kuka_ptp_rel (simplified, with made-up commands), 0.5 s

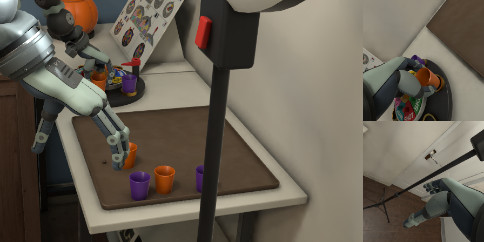R joints 156 -15 -73 107 -73 -24 -2, 425 -366 357, 0 0 -100, 100 0 0, 81, tips 13 -10 103, 18 89 104, 3 90 105, -11 90 102. L joints 150 34 -75 133 -46 20 -46, 254 513 65, 0 0 -100, -86 -51 0, 33, tips 13 -17 104, 20 -62 105, 5 -62 105, -8 -36 47. Torso joints 702. Base. Camera 583 -974 707, -6 90 -44, 99 9 6

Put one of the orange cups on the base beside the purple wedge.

L: PTP_REL {A1 -0.59, A2 1.28, A3 0.89, A4 -1.09, A5 0.33, A6 0.08, A7 0.41}
L: GRIP(17.9)
